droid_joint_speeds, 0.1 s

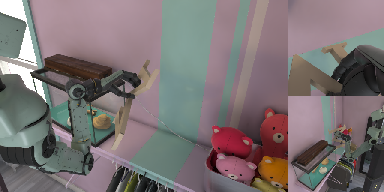R joints -66 32 143 -53 -92 -31, 456 338 370, 81 -17 -56, 54 59 60, 24, tips 21 33 149, 27 77 150, 5 77 149, -16 76 145. Torso joints 840. Camera 270 -574 864, 21 85 -49, 97 -25 0

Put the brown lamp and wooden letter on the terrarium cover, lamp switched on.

[-0.39, 0.51, -0.10, -0.03, -0.04, -1.08, 0.92, 0.000, 0.000, 0.000, 0.000, 0.000, 0.000, 0.000, 0.000, 0.000, 0.000, 0.000, 0.000, 0.000]
